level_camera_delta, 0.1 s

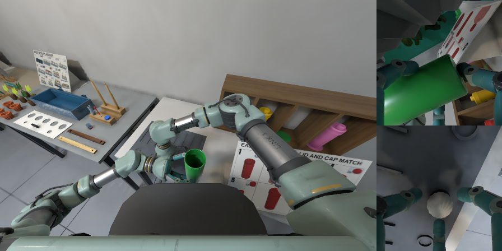R -104 615 306, 1 100 0, -55 1 -83, 52, tips 0 -34 147, 30 17 147, -29 17 147. L 19 466 176, 98 0 -21, 0 100 -1, 58, tips 0 33 146, 33 -20 146, -33 -20 146. Base. Head 0 48. Camera 1444, 0 75 67, 100 0 0

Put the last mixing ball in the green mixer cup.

R500500500500500500494t500504500i496498500m504498500 L500500500500500500485t500485495i464512485m537512483 B500500500 E501500
